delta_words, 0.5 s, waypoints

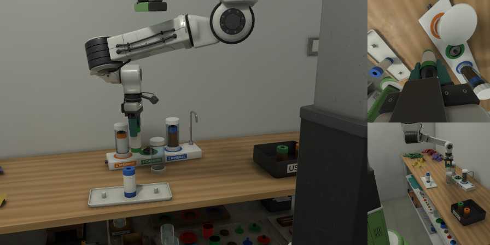R -198 445 1392, 0 100 -1, 13 1 99, 40. Base. Camera 613, 0 28 96, 100 2 0

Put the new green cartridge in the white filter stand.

R right 36 up 4 away 98 tipaway 0 close 10 B500500500
